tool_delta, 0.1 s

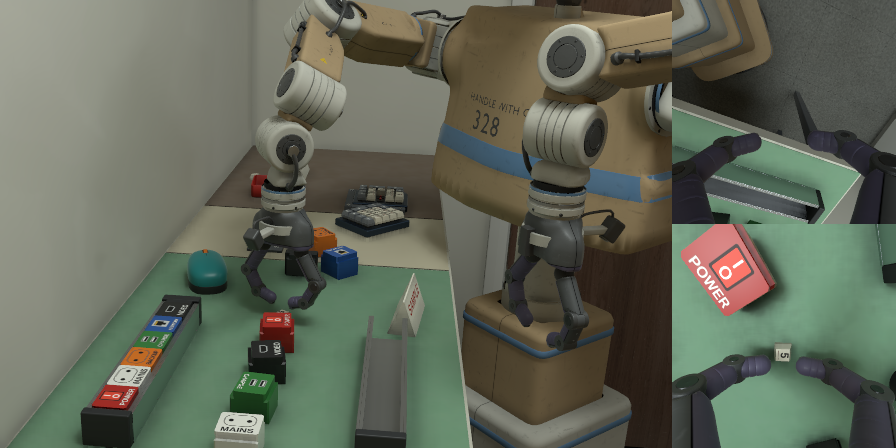R -60 482 1061, 0 100 0, -87 0 49, 21, tips 0 -19 130, 0 18 131. L 244 408 838, 0 100 0, 33 0 -94, 39, tips 0 29 130, 0 -27 131. Base. Camera 1355, 1 32 95, 100 -4 0

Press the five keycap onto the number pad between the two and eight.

R499501507500500500500t500500501i500500500 L500500500500500500499t500500500i500500500
